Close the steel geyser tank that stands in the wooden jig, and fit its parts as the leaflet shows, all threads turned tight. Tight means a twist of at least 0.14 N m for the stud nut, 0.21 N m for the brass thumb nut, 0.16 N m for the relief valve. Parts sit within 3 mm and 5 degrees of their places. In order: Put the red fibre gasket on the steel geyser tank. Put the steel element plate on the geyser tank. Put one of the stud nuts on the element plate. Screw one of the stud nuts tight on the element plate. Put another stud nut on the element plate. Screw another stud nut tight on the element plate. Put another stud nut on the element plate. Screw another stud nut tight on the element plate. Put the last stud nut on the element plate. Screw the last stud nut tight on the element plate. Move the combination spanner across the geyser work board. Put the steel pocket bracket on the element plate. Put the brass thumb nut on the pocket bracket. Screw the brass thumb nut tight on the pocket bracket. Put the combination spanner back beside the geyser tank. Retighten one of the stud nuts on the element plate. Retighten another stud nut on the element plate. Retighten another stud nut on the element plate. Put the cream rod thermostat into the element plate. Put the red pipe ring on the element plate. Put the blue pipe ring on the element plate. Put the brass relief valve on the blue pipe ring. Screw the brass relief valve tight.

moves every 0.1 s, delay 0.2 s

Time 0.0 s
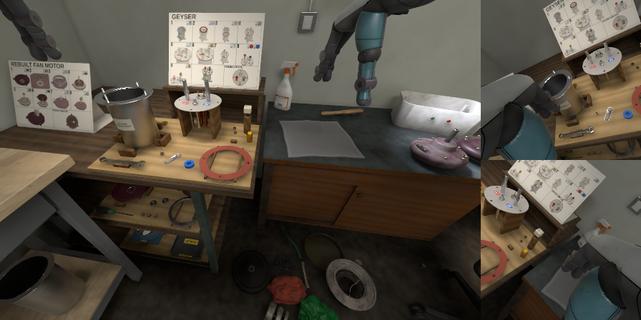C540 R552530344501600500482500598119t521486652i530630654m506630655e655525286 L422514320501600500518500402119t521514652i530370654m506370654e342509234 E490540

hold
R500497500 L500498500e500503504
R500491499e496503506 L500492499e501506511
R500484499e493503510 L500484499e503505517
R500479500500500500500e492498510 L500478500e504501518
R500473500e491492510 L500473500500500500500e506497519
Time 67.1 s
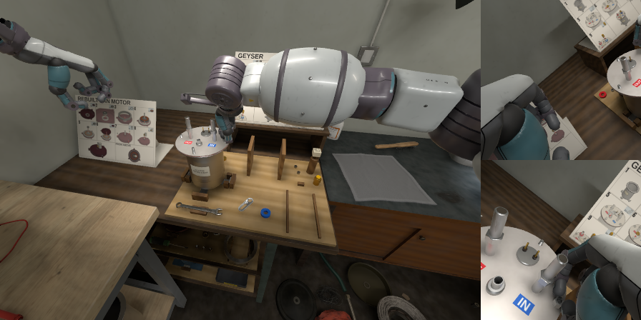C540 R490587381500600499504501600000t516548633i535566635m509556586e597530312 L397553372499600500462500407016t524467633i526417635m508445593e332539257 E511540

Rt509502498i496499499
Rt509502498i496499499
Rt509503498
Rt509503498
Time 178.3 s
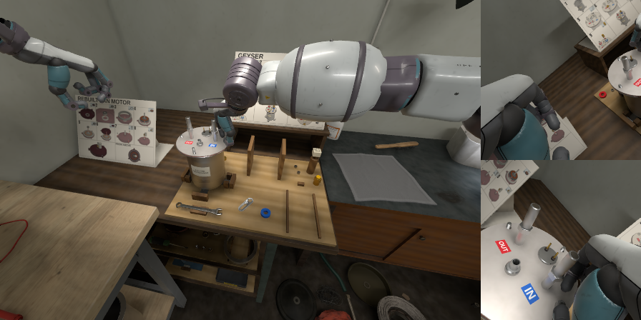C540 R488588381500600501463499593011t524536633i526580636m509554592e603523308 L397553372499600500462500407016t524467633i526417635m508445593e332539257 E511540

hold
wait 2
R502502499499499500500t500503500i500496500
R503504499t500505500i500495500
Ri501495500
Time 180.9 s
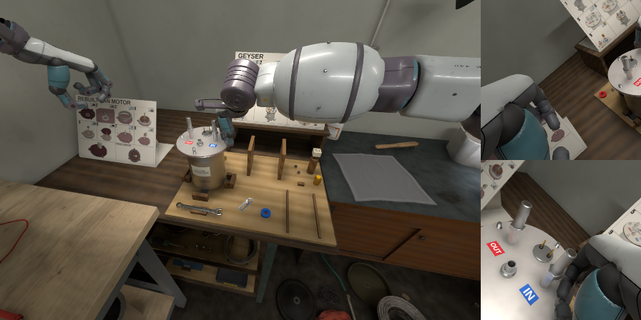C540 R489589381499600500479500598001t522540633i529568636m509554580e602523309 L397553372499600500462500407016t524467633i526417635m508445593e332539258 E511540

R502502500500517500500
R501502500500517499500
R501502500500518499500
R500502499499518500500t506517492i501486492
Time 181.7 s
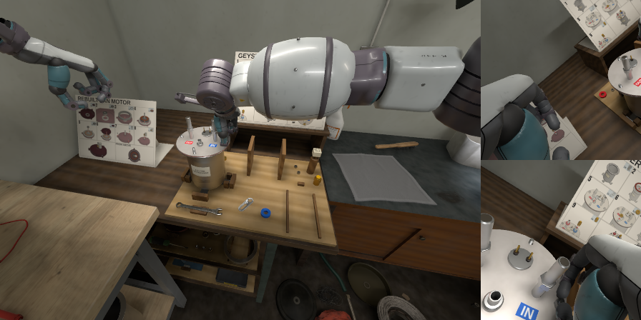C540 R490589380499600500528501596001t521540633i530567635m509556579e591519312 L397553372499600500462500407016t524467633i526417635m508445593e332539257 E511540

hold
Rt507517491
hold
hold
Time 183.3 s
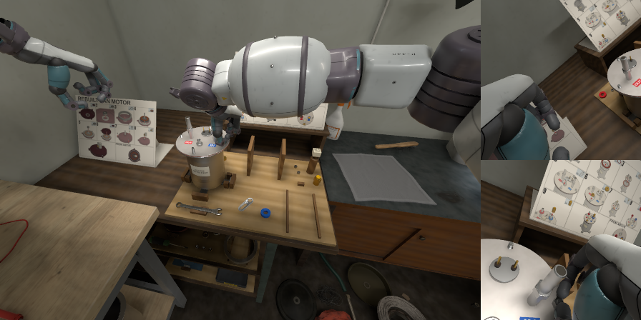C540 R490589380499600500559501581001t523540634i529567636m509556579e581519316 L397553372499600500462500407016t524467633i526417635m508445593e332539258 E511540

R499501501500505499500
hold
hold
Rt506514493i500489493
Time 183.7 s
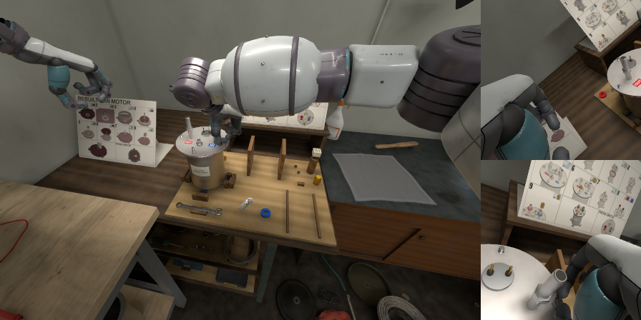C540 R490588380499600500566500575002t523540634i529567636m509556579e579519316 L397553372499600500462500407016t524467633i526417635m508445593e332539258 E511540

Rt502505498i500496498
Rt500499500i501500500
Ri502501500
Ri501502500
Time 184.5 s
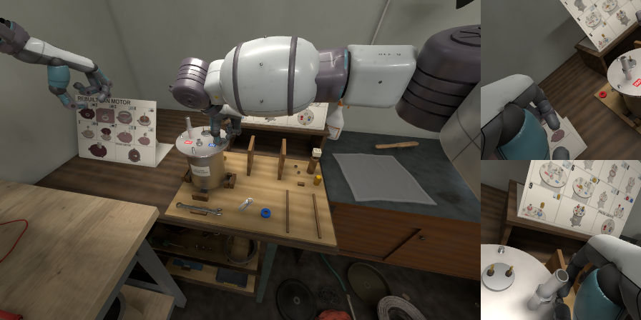C540 R490589380499600500567500575005t523537634i529569636m509556579e578519316 L397553372499600500462500407016t524467633i526417635m508445593e332539257 E511540

Rt501498500i497508500m500500507
Rt501501500m500500507
Rt501503500m500499506
Rt500503499m500499505
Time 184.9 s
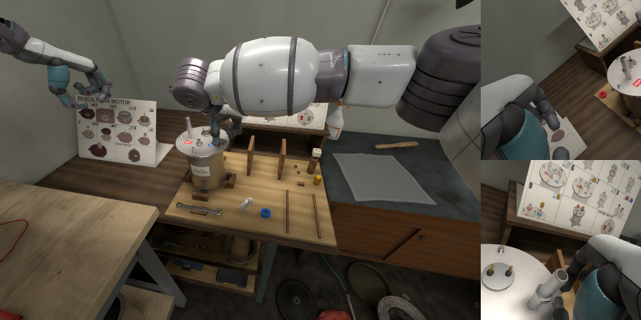C540 R490589380499600500567500575014t524533634i526580636m509555587e578519316 L397553372499600500462500407016t524467633i526417635m508445593e332539257 E511540

hold
hold
R503488499m500500501 Lt500497500i500503500
R508478497500499500500 Lt500498499i500502499m500500499
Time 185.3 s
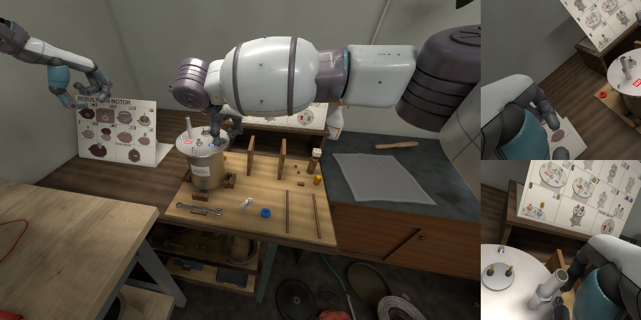C540 R490589380499600500567500575011t524536633i526580636m509554592e578519316 L397553372499600500462500407016t524467633i526417635m508445593e332539257 E511540

R523475491500496500500 Lt500499500i500501500m500501500
R539481485500493500500 Li500501500m500501500
R549484482500492501500 Lt501497499i501505499m500500498
R552486481499492501500 L504500499t500500501i500501500m500499500
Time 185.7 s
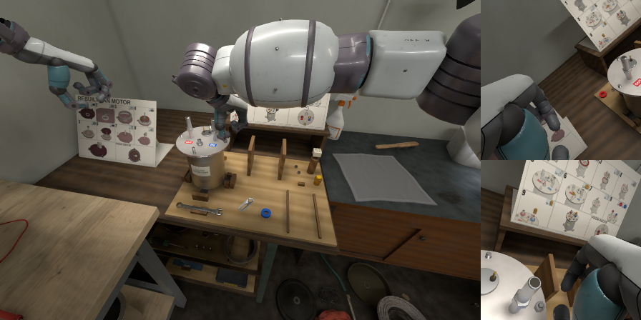C540 R499580376500600501563500578011t524536633i526580636m509554593e590514312 L397553372500600500462500407013t524465633i526418635m508446593e333539257 E511540

R552486481499492500500 L512504497t500499500i500501500
R550486481499491499500 L523508493t500500501i500498501
R550487481500491500500 L537512489500501500500
R551486481500492500500e551497461 L546514486
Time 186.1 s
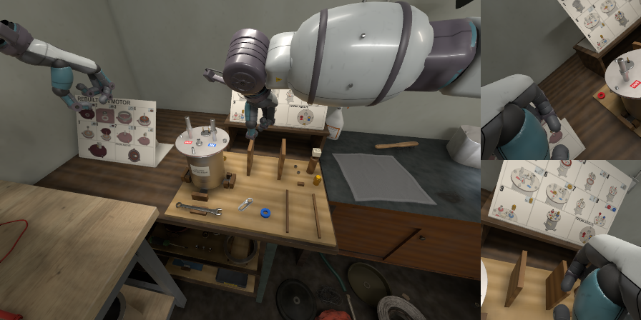C540 R518575369499600501554500584011t524536633i526580636m509554593e607512303 L400554371500600500463500407011t524464633i526421635m508445593e332539257 E511540

R552486481499492500500e548496458 L551516484
R551486481499492500500 L552517484500501500500
R550487481499492500500 L553518485
R550486481500492500500 L553517486
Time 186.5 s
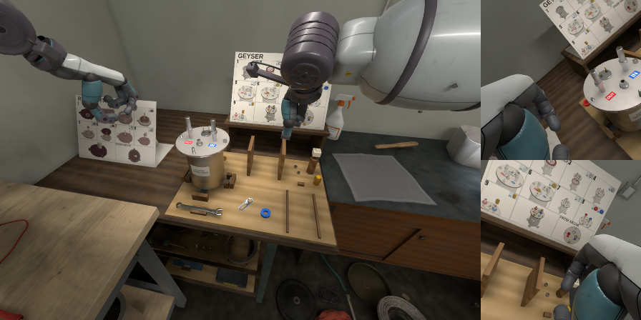C540 R539569361499600500543500590011t524536633i526580636m509554593e629511287 L420560365499600500462500408011t524464633i526420635m508445593e333541262 E511540

R551487481500492500500e538505449 L553517488499501500500
R551487481499492500500 L554517490e519513537
R551486481499492500500 L554516493500501500500e523513540
R551486481500491500500 L554516496e527515542
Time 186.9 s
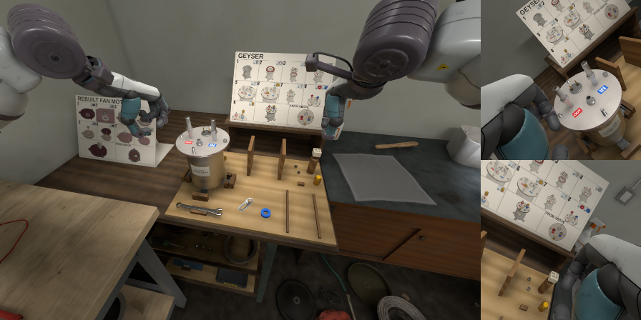C540 R563563352499600500530500595011t524536633i526580636m509554593e651514260 L445568359499600500460500408011t524464633i526419635m508445593e341548278 E511540

R551487481500491500500 L555518498500502500500e532518544
R551486481500492500500 L555516501e537517545
R550487481499492500500 L554517504e538517543
R550486481499492500500 L551515507
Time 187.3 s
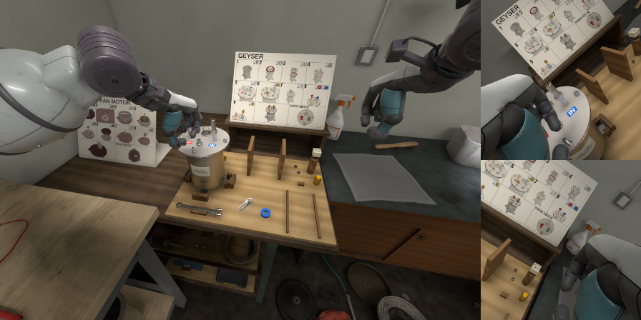C540 R582557345499600500519500598011t524536633i526580636m509554593e661517243 L466574358499600500459500409011t524464633i526419635m508445593e350553292 E511540

R549487482500491500500 L545513508500501500500
R547490482500491500500 L539511508
R542492484500492500500 L531509508
R536496486499493499500 L524507506
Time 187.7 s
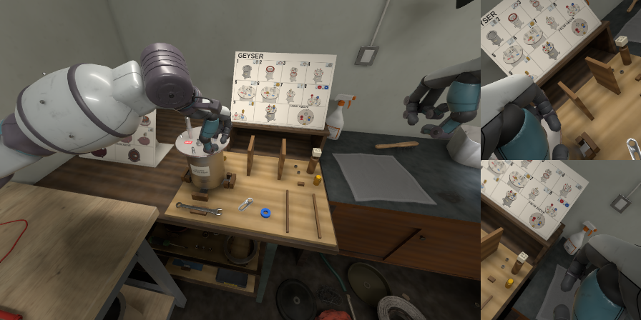C540 R605551336499600500505500600011t524536633i526580636m509554593e668525218 L488581361499600499458499409011t524464633i526419635m508445593e370560311 E511540

R527502489 L513504504
R518507493500499500500
R509506496 L499500500
R503502499
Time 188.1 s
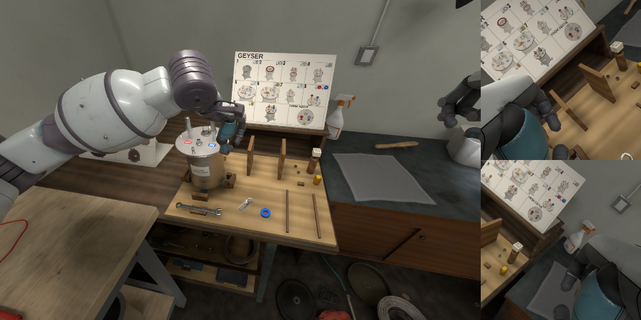C540 R618552331500600500498500600011t524536633i526580636m509554593e670530208 L495583363499600500458499409011t524464633i526419635m508445593e376562316 E511540

hold
hold
R500501500
hold
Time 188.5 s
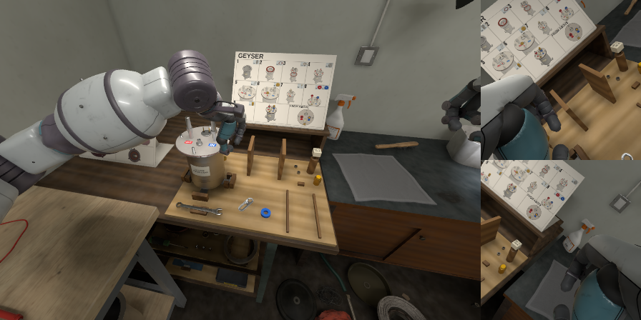C540 R619552331500600500498500600011t524536633i526580636m509554593e670530207 L495583363499600500458500409011t524464633i526419635m508445593e376562316 E511540

hold
R500501500
R500501500
hold
hold
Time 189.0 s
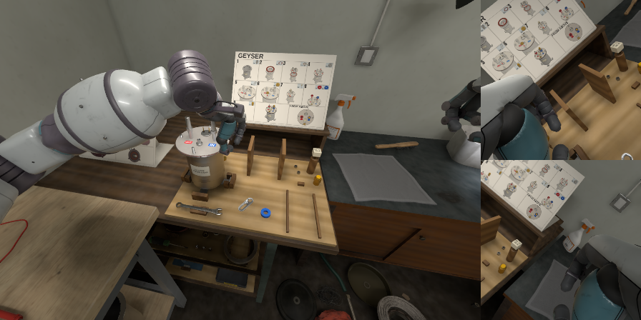C540 R619552331500600500498500600011t524536633i526580636m509554593e670530207 L495583363499600500458500409011t524464633i526419635m508445593e376562316 E511540

L511503504500501499500
L523507509e519503512
L535511514500501500500e530505519
L543512518e538507522
L547513521500501500500e543509522
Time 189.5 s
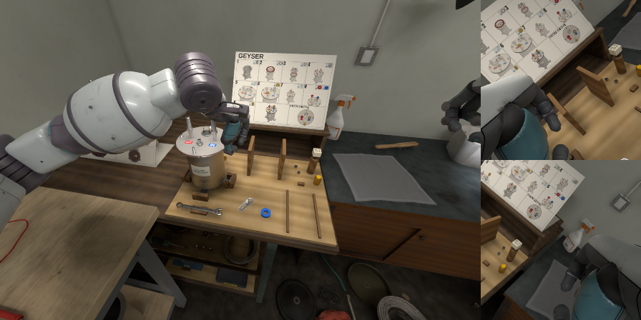C540 R619552331500600500498500600011t524536633i526580636m509554593e670530207 L501585365500600500457500410011t524464633i526419635m508445593e383564320 E511540

L547512523501501500500e543508520
L547513523e546507519
L548513524501501499500e546505517
L548513524
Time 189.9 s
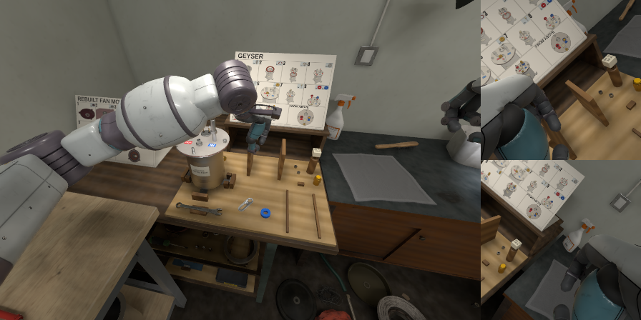C540 R619553331500600500498500600011t524536633i526580636m509554593e670530207 L518590373500600499456499410011t524464633i526419635m508445593e397566327 E511540

L547515524501501499500
L546519524
L543522524501501500500
L539529521e537509504
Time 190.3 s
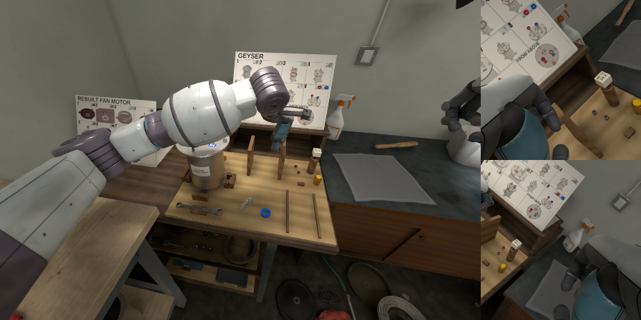C540 R619553331500600500498500600011t524536633i526580636m509554593e670530207 L540596384500600499454499411011t524464633i526419635m508445593e422569335 E511540

L534536518e531512501
L526542514e523518497
L518545510e515521495
L510544506e507522493
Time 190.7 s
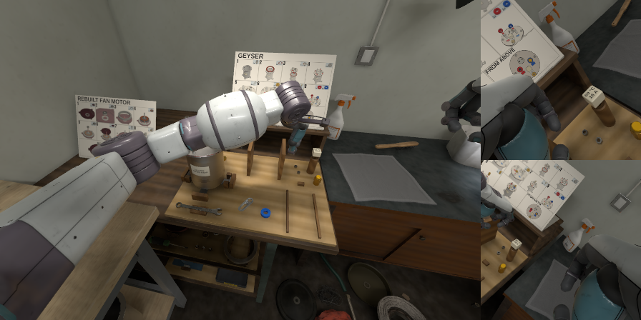C540 R619552331500600500498500600011t524536633i526580636m509554593e670530207 L556609393499600499454499411011t524464633i526419635m508445593e436574336 E511540

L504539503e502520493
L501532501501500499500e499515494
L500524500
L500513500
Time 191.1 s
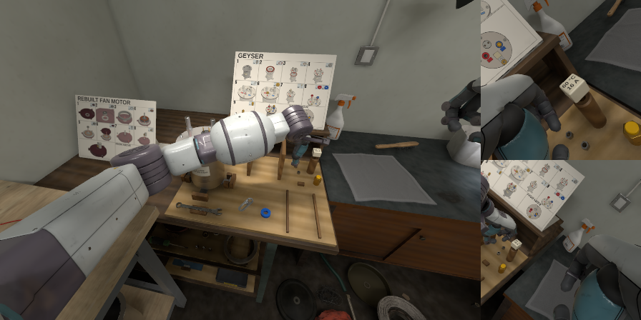C540 R619552331500600500498500600011t524536633i526580636m509554593e670530207 L560625395500600499454499411011t524464633i526419635m508445593e439580334 E511540

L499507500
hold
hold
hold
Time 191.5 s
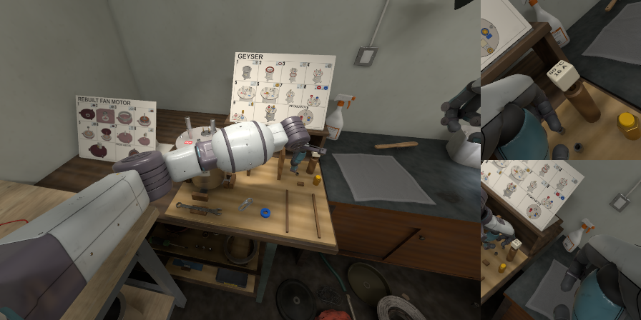C540 R619553331499600500498500600011t524536633i526580636m509554593e670530207 L560632395500600500454500411011t524464633i526419635m508445593e439584333 E511540

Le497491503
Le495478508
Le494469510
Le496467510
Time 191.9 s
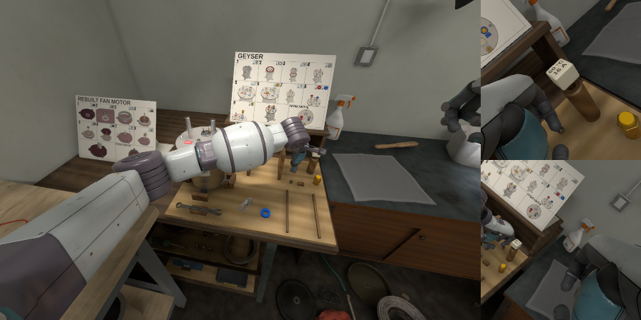C540 R619553331500600500498500600011t524536633i526580636m509554593e670530207 L560632395500600500453500411011t524464633i526419635m508445593e438580334 E511540

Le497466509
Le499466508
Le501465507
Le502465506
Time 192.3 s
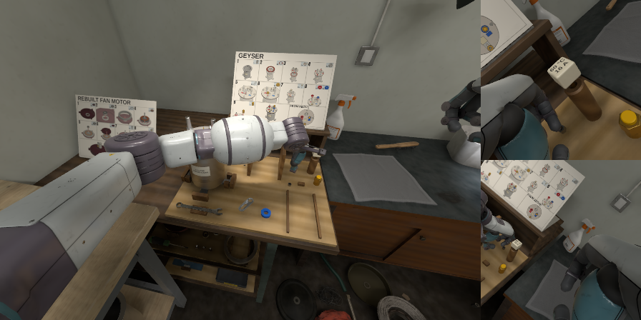C540 R619552331500600500498500600011t524536633i526580636m509554593e670530207 L560632395500600500454500411011t524464633i526419635m508445593e437569337 E511540

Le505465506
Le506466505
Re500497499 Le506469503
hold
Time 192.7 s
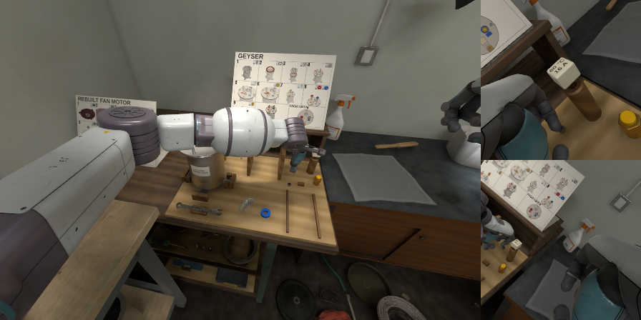C540 R619553331500600500498500600011t524536633i526580636m509554593e670530207 L560632395500600500454500411011t524464633i526419635m508445593e439551340 E511540

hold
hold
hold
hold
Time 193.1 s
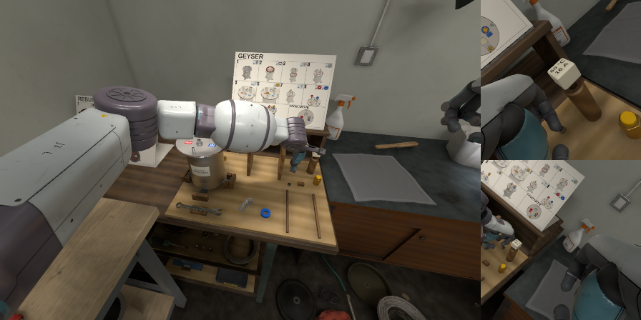C540 R619553331500600500498500600011t524536633i526580636m509554593e670530207 L560632395500600500454500411011t524464633i526419635m508445593e440547341 E511540

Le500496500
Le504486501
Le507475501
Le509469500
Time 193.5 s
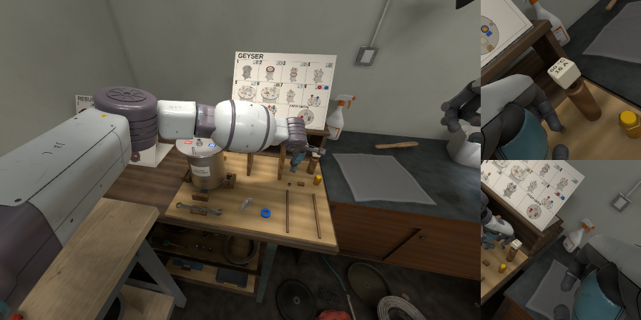C540 R619553331500600500498500600011t524536633i526580636m509554593e670530206 L560632395500600500454500411011t524464633i526419635m508445593e440546341 E511540

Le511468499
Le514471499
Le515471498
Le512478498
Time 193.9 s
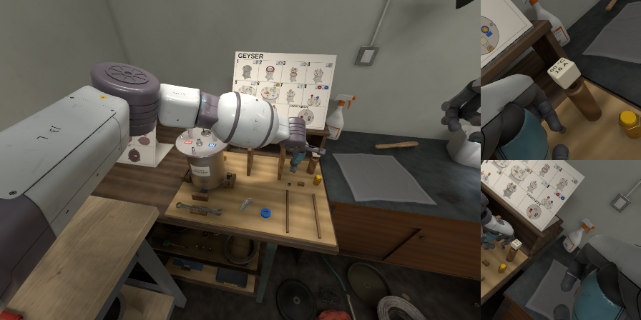C540 R619553331500600500498500600011t524536633i526580636m509554593e670530206 L560632395501600500454500411011t524464633i526419635m508445593e445532341 E511540

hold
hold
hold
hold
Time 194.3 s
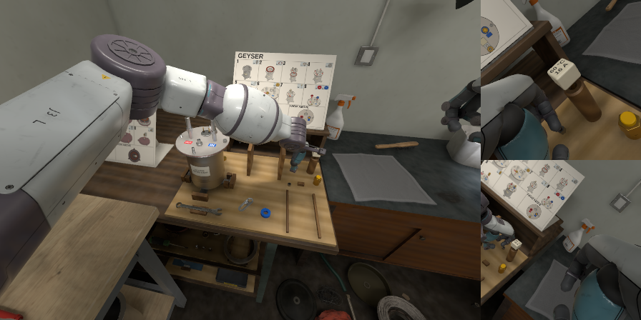C540 R619553331500600500498500600011t524536633i526580636m509554593e670530207 L560632395500600500454500411011t524464633i526419635m508445593e448526340 E511540

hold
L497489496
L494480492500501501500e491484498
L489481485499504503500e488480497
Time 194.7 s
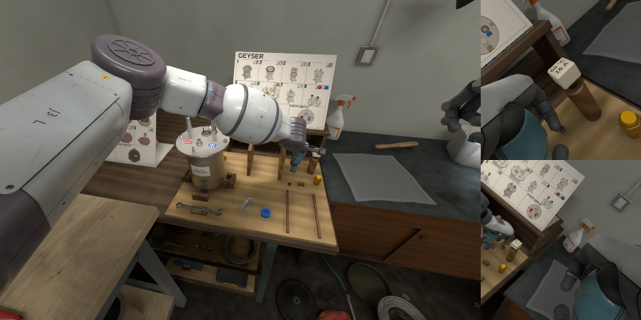C540 R619553331500600500498500600011t524536633i526580636m509554593e670530206 L560632395500600500454500411011t524464633i526419635m508445593e448526340 E511540

L485490478498508505500e487482497
Re500497498 L482497474497510506500e486484497
L481503473497510507500e487488497
L484507476496509506500e490493498
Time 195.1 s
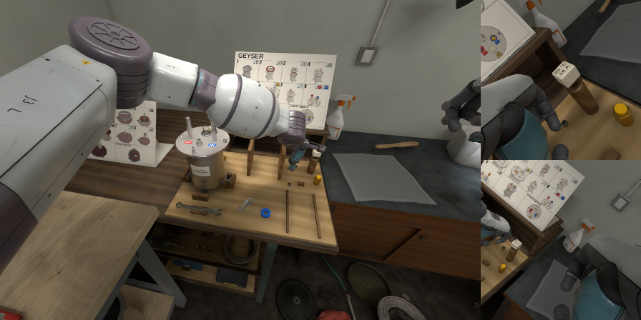C540 R619553331500600500498500600011t524536633i526580636m509554593e670530206 L556625389497600499449497414011t524464633i526419635m508445593e443519339 E511540

L488507482497507505500
L491510488498504503500
L493516489
L496511495
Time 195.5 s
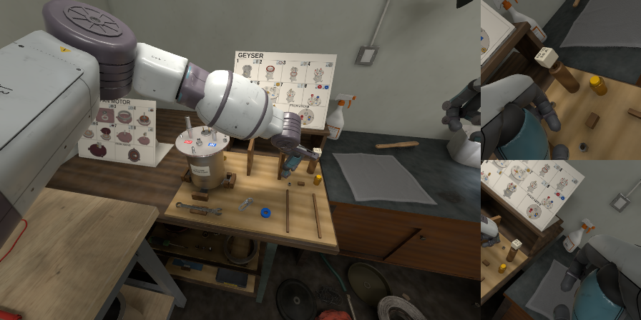C540 R619552331500600500498500600011t524536633i526580636m509554593e670529206 L548627378488599496438489422011t524464633i526419635m508445593e438516338 E511540

hold
hold
hold
L501501500500494500500
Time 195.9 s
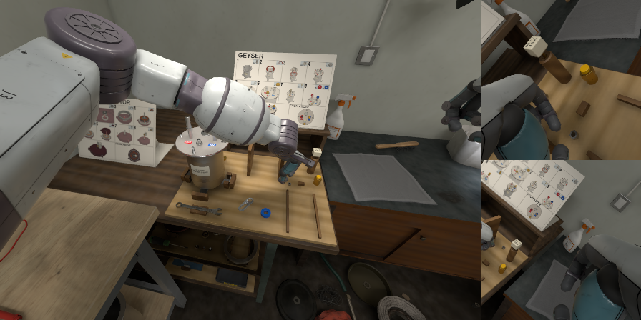C540 R619552331500600500498500600011t524536633i526580636m509554593e670529206 L546631376487599495438488423011t524464633i526419635m508445593e437517338 E511540

L502503500501489501500
L504504500501486501500e514501501
L504503500501484501500e517501501
L504503500501483501500e517501501
